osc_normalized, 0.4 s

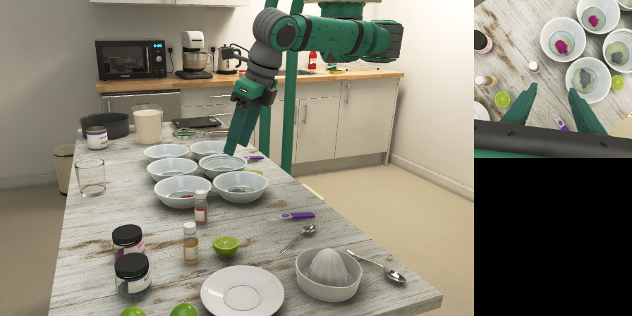R 526 -575 197, -24 -21 -95, -68 73 1, 62. Camera 1318 -860 468, -88 32 -34, 34 94 1

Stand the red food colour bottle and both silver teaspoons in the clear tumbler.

[-0.014, -0.414, -0.244, -0.159, 0.121, 0.415, 0.27]
